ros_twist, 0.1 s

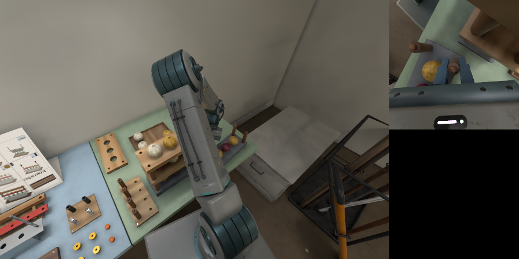R 419 -141 104, -26 22 -94, 65 76 0, 18. Base. Camera -4 117 771, 62 -28 -73, -41 -91 0

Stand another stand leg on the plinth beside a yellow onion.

twist: {linear: {x: 0.000, y: 0.001, z: -0.021}, angular: {x: 0.00, y: 0.00, z: 0.00}}
gripper: {position: 0.009}
cmd_vel: {linear: {x: 0.000, y: 0.000}, angular: {z: 0.00}}
